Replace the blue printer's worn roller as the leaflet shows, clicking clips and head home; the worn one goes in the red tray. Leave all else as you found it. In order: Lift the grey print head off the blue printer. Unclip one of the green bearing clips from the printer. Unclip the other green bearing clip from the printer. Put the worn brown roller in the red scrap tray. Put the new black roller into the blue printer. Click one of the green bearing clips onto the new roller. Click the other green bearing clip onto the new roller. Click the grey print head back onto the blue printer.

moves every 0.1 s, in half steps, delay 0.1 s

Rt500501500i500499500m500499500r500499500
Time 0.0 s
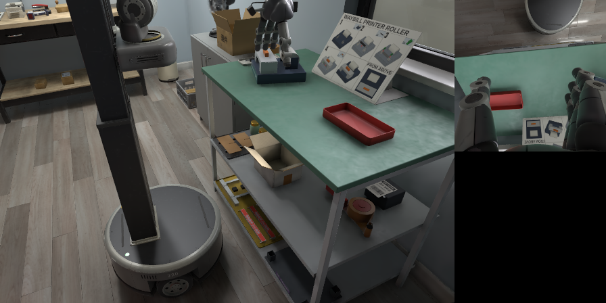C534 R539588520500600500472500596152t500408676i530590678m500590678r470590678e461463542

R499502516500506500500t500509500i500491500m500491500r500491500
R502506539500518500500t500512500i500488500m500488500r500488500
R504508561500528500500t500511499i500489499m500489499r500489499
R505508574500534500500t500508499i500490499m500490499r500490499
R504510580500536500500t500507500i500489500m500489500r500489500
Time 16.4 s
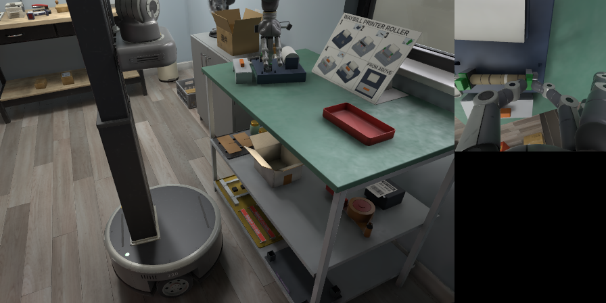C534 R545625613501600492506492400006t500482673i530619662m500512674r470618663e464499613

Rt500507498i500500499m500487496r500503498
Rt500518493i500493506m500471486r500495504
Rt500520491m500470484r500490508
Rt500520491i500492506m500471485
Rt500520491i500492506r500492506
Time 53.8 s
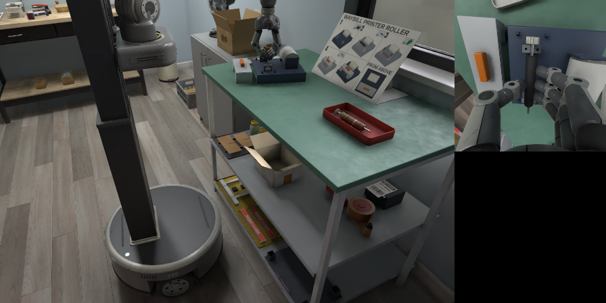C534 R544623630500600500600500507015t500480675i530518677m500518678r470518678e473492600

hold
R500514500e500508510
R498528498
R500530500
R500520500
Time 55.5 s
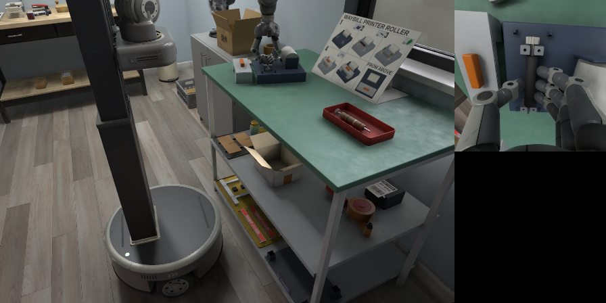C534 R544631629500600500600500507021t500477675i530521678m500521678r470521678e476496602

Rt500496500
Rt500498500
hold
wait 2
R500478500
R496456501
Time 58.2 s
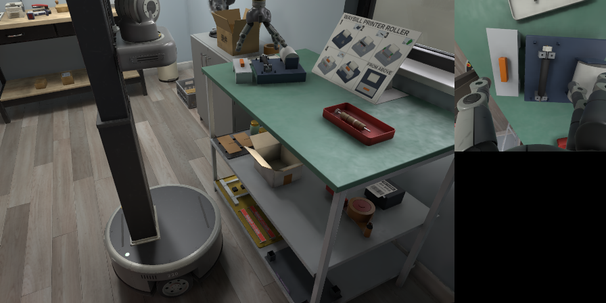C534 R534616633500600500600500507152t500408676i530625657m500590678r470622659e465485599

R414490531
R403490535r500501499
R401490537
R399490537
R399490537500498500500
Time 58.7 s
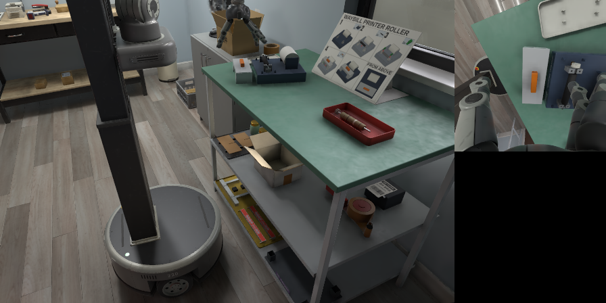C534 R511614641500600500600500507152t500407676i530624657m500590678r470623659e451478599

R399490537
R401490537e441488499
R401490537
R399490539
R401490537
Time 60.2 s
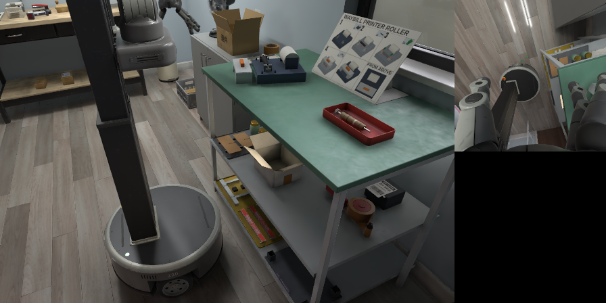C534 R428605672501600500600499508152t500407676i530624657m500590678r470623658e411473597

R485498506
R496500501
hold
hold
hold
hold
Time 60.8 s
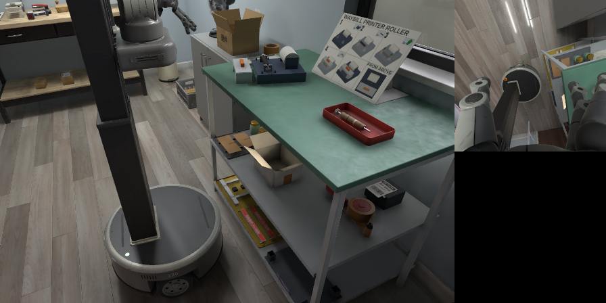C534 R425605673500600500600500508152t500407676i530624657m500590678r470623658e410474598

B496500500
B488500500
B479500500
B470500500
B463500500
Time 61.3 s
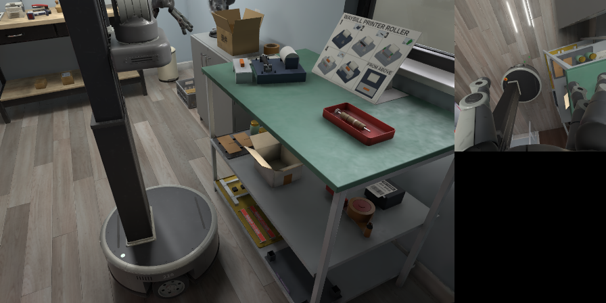C534 R418605671500600500600500507152t500407676i530624657m500590678r470623658e405474596

B456500500
B449500500
B444500499
B440500499
B436500500
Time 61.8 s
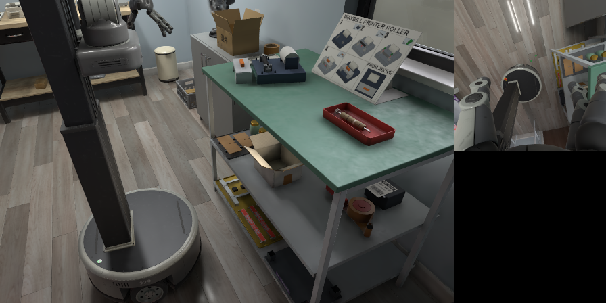C534 R392605664500600500600500507152t500407676i530624657m500590678r470623658e380474589

B433500500
B432500500
B432500500
B432500499
B434500499
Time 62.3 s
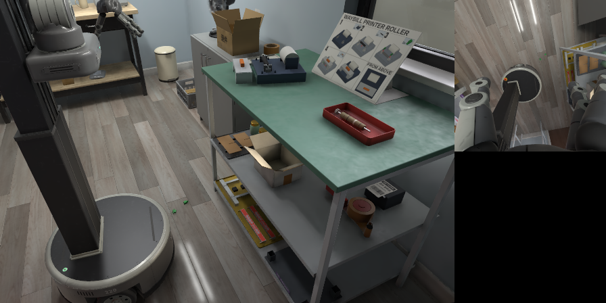C534 R356605653500600500600500507152t500407676i530624657m500590678r470623658e345474579

B438500500
B442500500
B447500500
B453500500
B460500500
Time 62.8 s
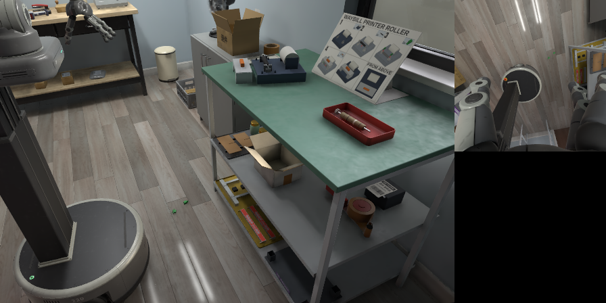C534 R325605644500600500600500507152t500407676i530624657m500590678r470623658e313474569

B467500499
B475500499
B483500500
B492500500
hold
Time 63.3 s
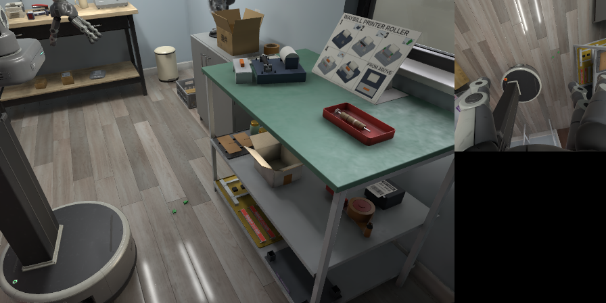C534 R311605640500600500600500507152t500407676i530624657m500590678r470623658e297474565

hold
hold
hold
hold
hold
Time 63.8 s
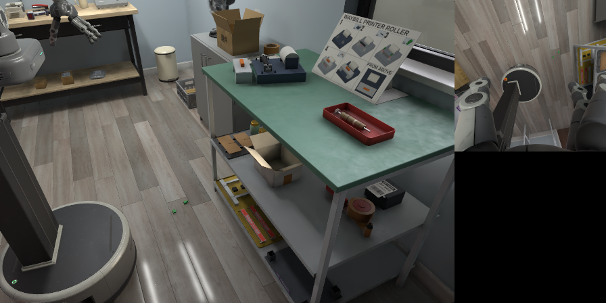C534 R311605640500600500600500507152t500407676i530624657m500590678r470623658e296474565

hold
R500504500
R500510500e500510500
R500518500e500518498
R500522498e500524498
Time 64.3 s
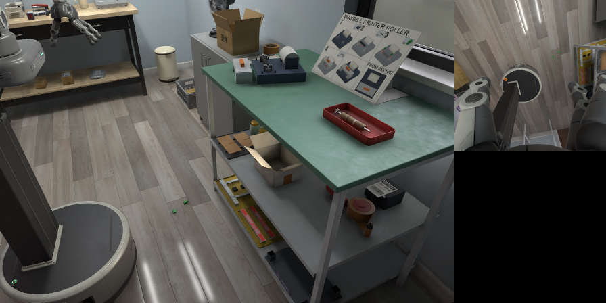C534 R312607640500600500600500507152t500407676i530624657m500590678r470623658e296475565

R500528498e500530498
R500534500e500536498
R500540500e500540500
R500544500e500542502
R500552500e499546506
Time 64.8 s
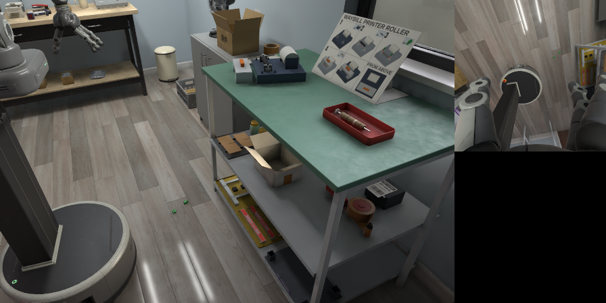C534 R312617640500600500600500507152t500407676i530624657m500590678r470623658e296484565

R500548500e499544504
R500542500e500540500
R500538498e500538498
R500538498e500540500
R500540500e500540500
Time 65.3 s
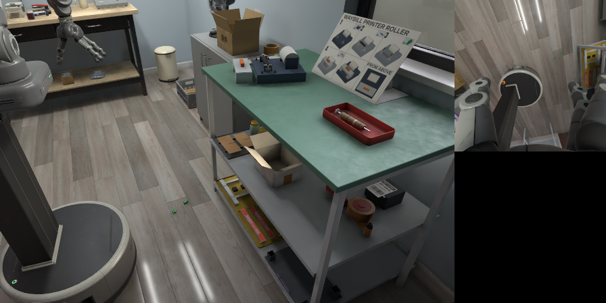C534 R312629640500600500600500507152t500407676i530624657m500590678r470623658e296496566

R500542500e500540500
R500538500e500540498
R500538500e500540498
R500542500e500542500
R500542498e500542500
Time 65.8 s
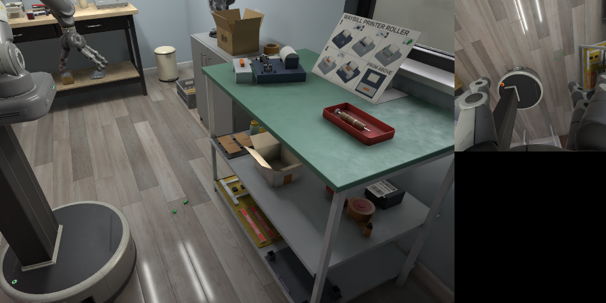C534 R312641640500600500600500507152t500407676i530624657m500590678r470623658e296507566

R500542498e500540500
R500540500e500540500
R500538500e500540500
R500538500e500540498
R500540500e500540500
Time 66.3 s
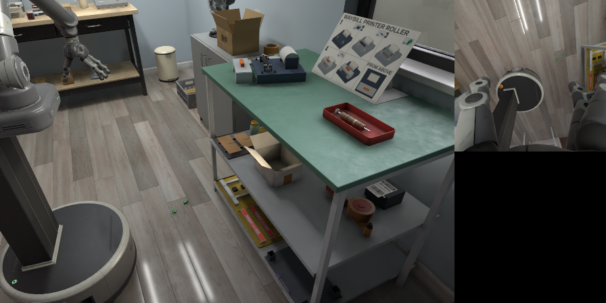C534 R312652640500600500600500507152t500407676i530624657m500590678r470623658e296519566

R500540500e500540500
R500538500e500540500
R500538498e500540498
R500542498e500540500
R500540500e500540500
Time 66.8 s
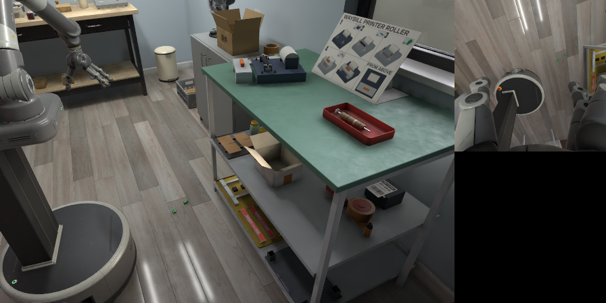C534 R312663640500600500600500507152t500407676i530624657m500590678r470623658e296530566

R500538500e500540500
R500540500e500540500
R500540500e500540500
R500540500e500540500
R500540500e500540500
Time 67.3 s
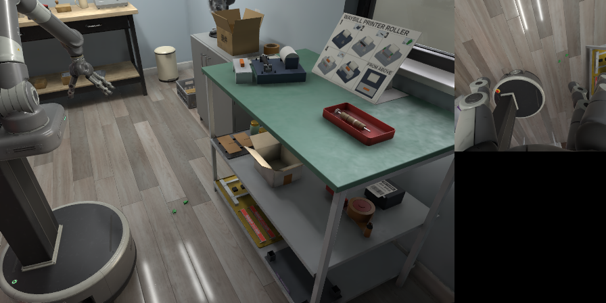C534 R312675640500600500600500507152t500407676i530624657m500590678r470623658e296541566

R500540498e500540500
R500540500e500540500
R500538500e500540500
R500540500e500540500
R500536500e500538498
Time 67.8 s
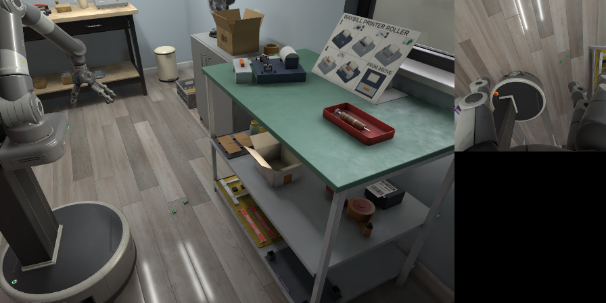C534 R312686640500600500600500507152t500407676i530624657m500590678r470623658e296552566

R500538498e500540500
R500540500e500540500
R500540500e500540500
R500538500e500540500
R500536498e500538498
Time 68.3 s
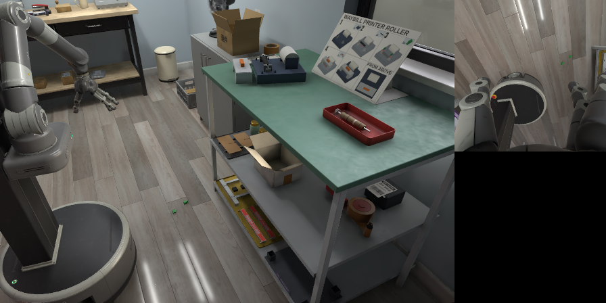C534 R312697640500600500600500507152t500407676i530624657m500590678r470623658e296564566

R500534500e501538496
R500528500e499536494
R500520500e499526496
R500512500e500514500
R500508500e500506502
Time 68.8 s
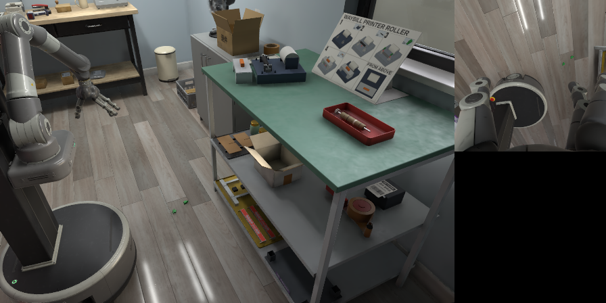C534 R312704640500600500600500507152t500407676i530624657m500590678r470623658e296573565

hold
hold
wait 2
R500506500e500506500
R500514500e500514500
R500520500e500520500
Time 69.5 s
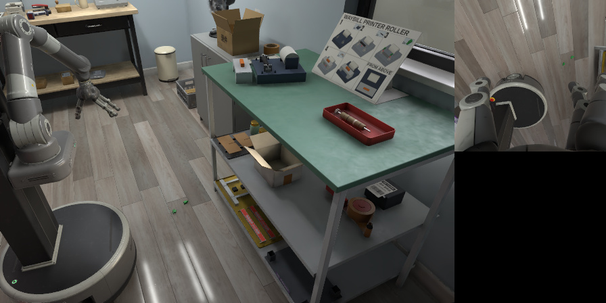C534 R311706640500600500600500507152t500407676i530624657m500590678r470623658e296574565

R500524500e500526498
R500530500e500532498
R500536500e500538500
R500542500e500540502
R500548500e501542504
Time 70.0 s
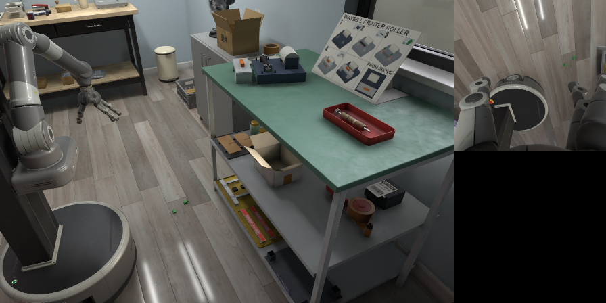C534 R311714640500600500600500507152t500407676i530624657m500590678r470623658e296582565

R500550498e501544506
R500544498e500540502
R500538500e500538500
R500536500e500538498
R500540500e500540500
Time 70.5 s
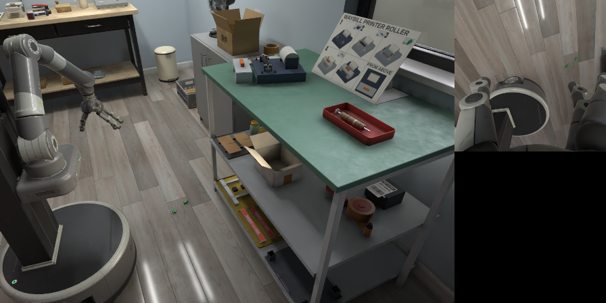C534 R312725640500600500600500507152t500407676i530624657m500590678r470623658e296594566

R500540500e500540500
R500540500e500540500
R500540498e500540500
R500538498e500540500
R500536500e500538498
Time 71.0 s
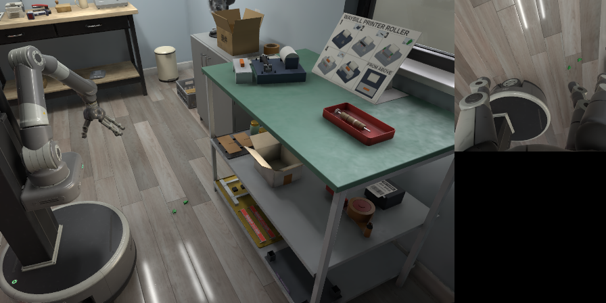C534 R312738640500600500600500507152t500407676i530624657m500590678r470623658e296605566

R500540500e500540500
R500542500e500540500
R500540500e500540500
R500536500e500540498
R500540500e500542500
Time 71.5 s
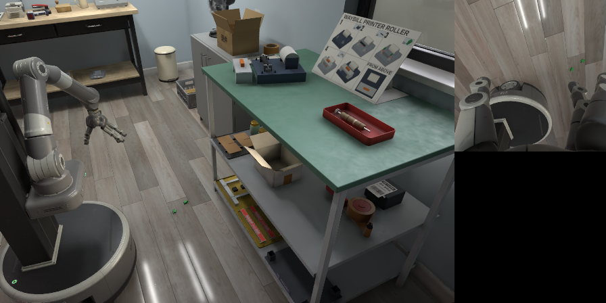C534 R312749640500600500600500507152t500407676i530624657m500590678r470623658e296616566

R500542500e500542500
R500544500e500542502
R500540500e500540500
R500538500e500540500
R500538500e500540498
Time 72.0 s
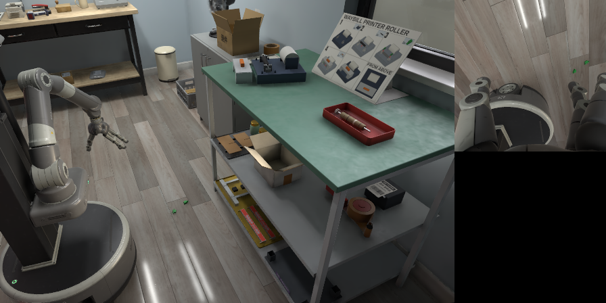C534 R312760640500600500600500507152t500407676i530624657m500590678r470623658e296628566

R500540500e500542500
R500542500e500542500
R500540500e500540500
R500542498e500540500
R500542498e500540500
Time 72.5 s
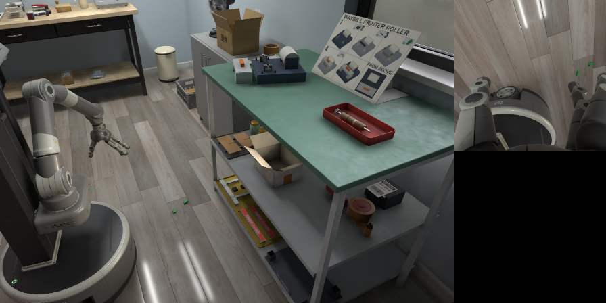C534 R312772640500600500600500507152t500407676i530624657m500590678r470623658e296639566

R500540500e500540500
R500536500e500540500
R500538500e500540500
R500542500e500540500
R500540500e500540500
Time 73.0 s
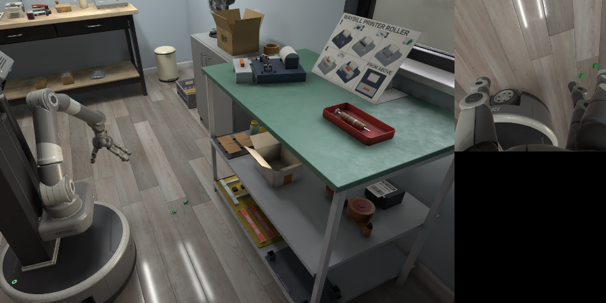C534 R312783640500600500600500507152t500407676i530624657m500590678r470623658e296650566

R500538500e500540500
R500540500e500540500
R500540500e500540500
R500538500e500540500
R500538500e500540500
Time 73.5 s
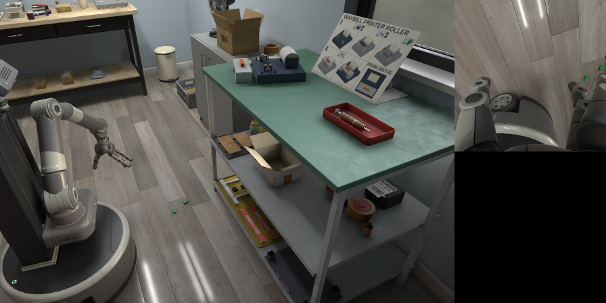C534 R312793640500600500600500507152t500407676i530624657m500590678r470623658e296662566

R500538500e500540498
R500532500e501538496
R500524500e501532494
R500518500e501524496
R500514500e500514500
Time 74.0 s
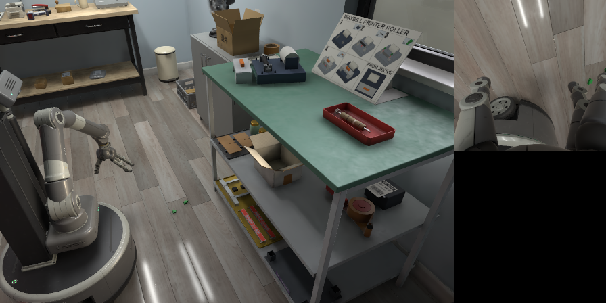C534 R312803640500600500600500507152t500407676i530624657m500590678r470623658e296672565

R500508500e500506502
hold
hold
R504504499500502500500t500501500m500499500
R521514493500510500500t500509500m500491500
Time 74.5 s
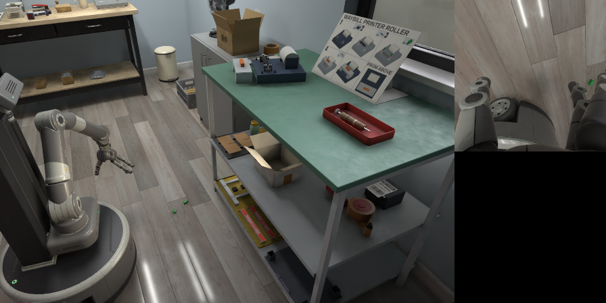C534 R312805640500600500600500507152t500407676i530624657m500590678r470623658e296674565

R542524488500522500500t500512500m500488500
R559532485500530500500t500511500m500489500
R568538482500534500500t500509499m500490499
R572540481500534500500t500508499m500490499
R572538481500534500500t500507499m500489499
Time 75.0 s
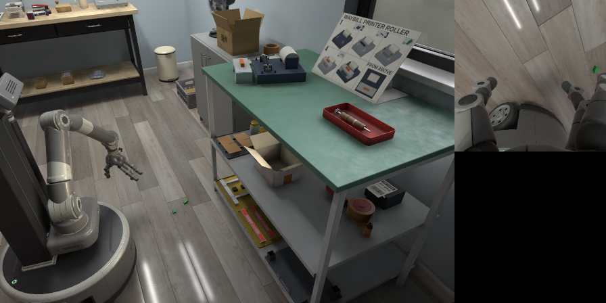C534 R326813636500600500598500482129t500421676i530624657m500574678r470623658e299676569

R572540481500536500500t500507500m500488500
R572540483502536498500t500507500m500487500
R570538481502534498500t500508500m500487500
R570538481500534500500t500508500m500488500
R572540481500534500500t500509500m500487500
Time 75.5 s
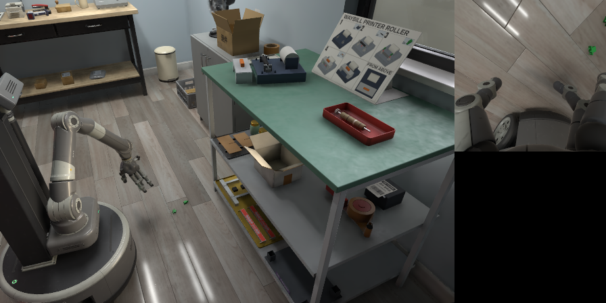C534 R346824631500600500587500450101t500431676i530624657m500556678r470623658e307681576

R572538483500534498500t500509500m500488500
R572538483500536498500t500510500m500488500
R572540481500536500500t500510500m500489500
R570540481502534500500t500510500m500495500
R570538483502534498500t500510500m500495500
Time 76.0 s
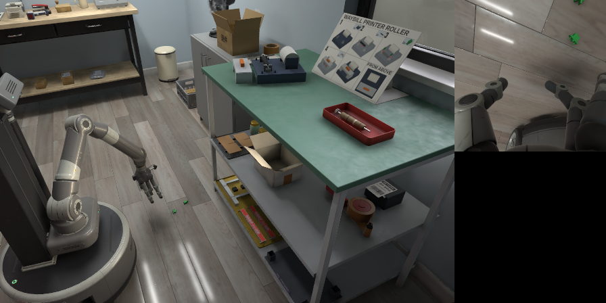C534 R366835626500600499564500424072t500443676i530624657m500539678r470623658e317690584

R570538481500536498500t500511500
R572540481500536500500t500512500
R572540481500534500500t500512500
R572538483500534498500t500504499i500499501m500491498r500500499e537544520
R570538483502536498500t500503500i500501500m500499500r500501499e538546518
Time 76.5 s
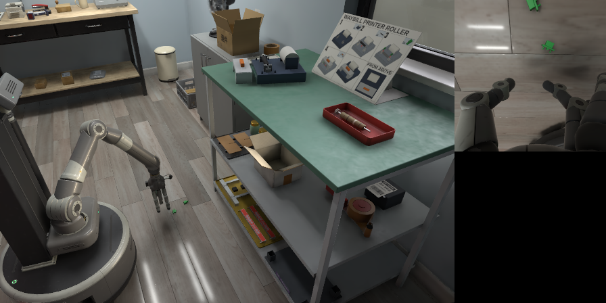C534 R386847621500600499535499406054t500458676i530624657m500536678r470623658e329701590

R570538481502534500500t500505499i500499501m500494499
R563534484500530500500t500503500i500500499m500504501
R553530488500526498500r500505496
R534526491500518498500i500503497
R517522495502508498500i500503497r500502498
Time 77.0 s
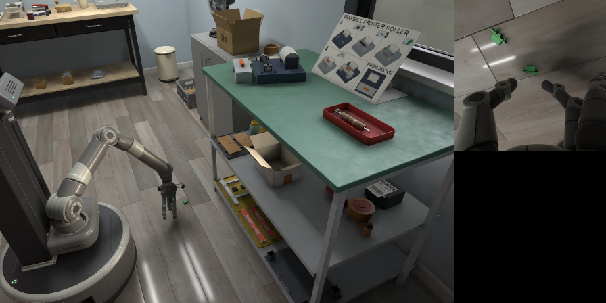C534 R402856617500600499506499400049t500462676i530620661m500534678r470623658e339714594

R506512499i500503497
R502504498500500500500i500503497
R500500500i500503497
Ri500503497
hold
Ri500506494
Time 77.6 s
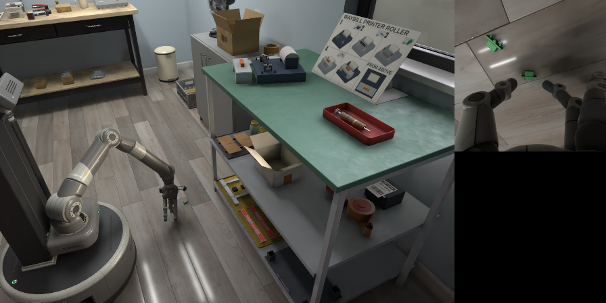C534 R404859616500600500504500400049t500462676i530618663m500535678r470624657e342716594

Ri500507494
hold
R500502500i500503497
R498516502i500503497
R498532502
R498534500i500505496
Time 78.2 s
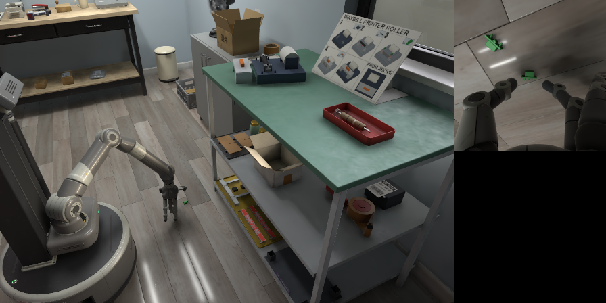C534 R404860617500600500504500400050t500462676i530621661m500535678r470624657e342717595

R500526500
R500518502
R500514500i500501499
hold
hold
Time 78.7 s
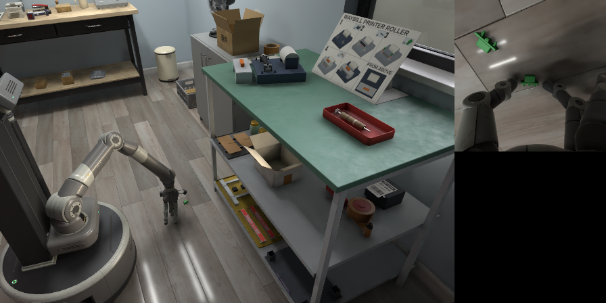C534 R403867617500600500504500400050t500462676i530625657m500535678r470624657e344722596

hold
Rt500505500m500495500
hold
R500500500
Rt500504500m500495500
Rt500504500m500496500
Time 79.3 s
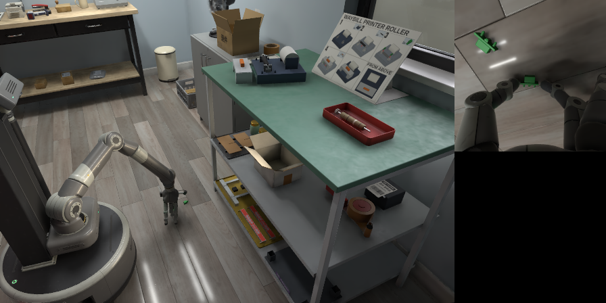C534 R403867617500600500504500400041t500466676i530625657m500531678r470624657e344722596

Rt500504500m500496500
Rt500504500m500495500
Rt500501500m500497500
Rt500504499i500497503m500493498r500496503
Rt500507498i500493506m500488496r500493506
Rt500508498i500493506m500487496r500493506
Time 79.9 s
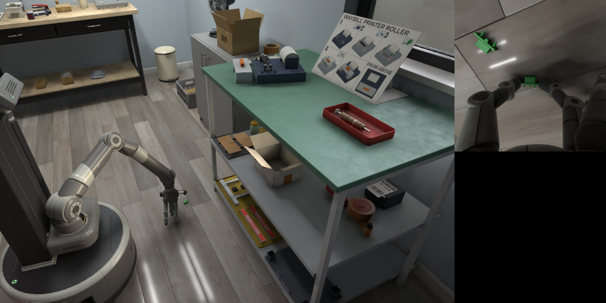C534 R403867617500600500504500400034t500469676i530624658m500527678r470622659e344722596

Rt500509498i500492506m500487496r500492506
Ri500492506r500492506
Ri500492506r500492506
Ri500492505r500492505
R500490500i500492505r500492505
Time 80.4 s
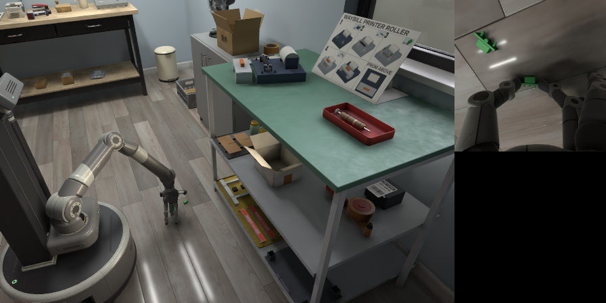C534 R403867617500600500504500400033t500470676i530612667m500526678r470611668e344722596

R500470500i500492505r500492505
R500448500500492498500i500492505r500492505
R501434496500478500500
R503426496500468500500
R503426496498462500500
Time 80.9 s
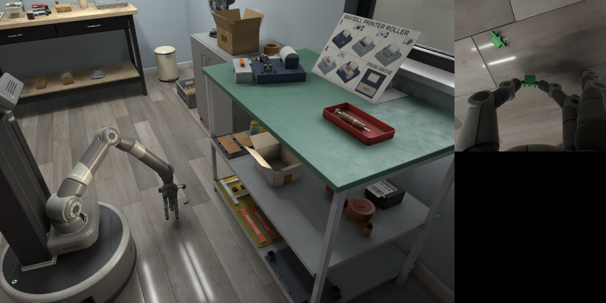C534 R404855616500600501516501401033t500470676i530601674m500526678r470600675e342714593

R501428496498462502500
R503428494500464502500
R503428496500464500500
R501428496498462500500
R503428496498462502500
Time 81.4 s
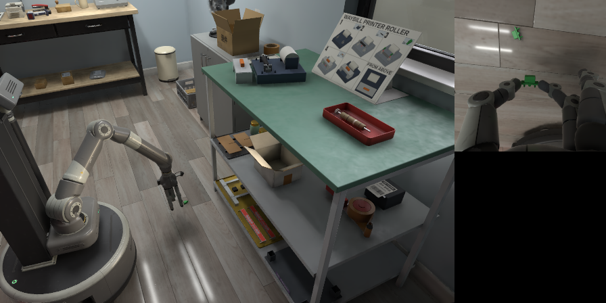C534 R404834615501600501550500413033t500470676i530600675m500526678r470599675e340698584

R503428496500464502500
R503428496500464502500
R503428496498462500500
R503428496498462500500
R503428496500464502500
